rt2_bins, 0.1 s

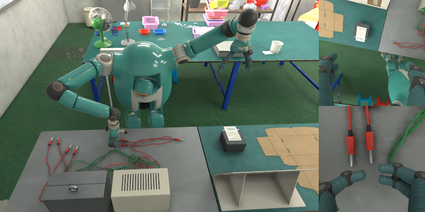R 322 -233 26, -2 -9 -100, 96 -28 1, 21, tips 0 -20 130, 12 19 130, -12 18 130. L 397 382 522, 0 0 -100, 0 -100 0, 126, tips 0 75 145, 12 -74 147, -12 -74 147. Base. Camera 1204 -163 1052, -74 17 -65, 21 98 2

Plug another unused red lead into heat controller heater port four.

0 128 127 123 128 128 128 212 128 128 128 128 128 128 128 128 128 128 128 128 128 128 128 0 128 128 128 128 128 128 128 128 128 128 128 128
